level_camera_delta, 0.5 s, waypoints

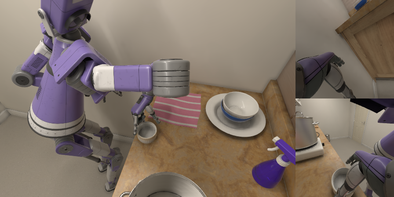R -23 613 429, 24 87 -44, -87 -1 -49, 71, tips 15 -12 123, 16 104 124, 6 44 75, -10 40 67. L -261 823 819, 21 98 7, -93 22 -29, 96, tips 15 12 123, 21 -106 124, 4 -106 125, -13 -107 122. Camera 1591, -2 72 70, 100 3 0

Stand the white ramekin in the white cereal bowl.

R502526500500499501501i500502500m500500500r500500500 L500500500500500500500
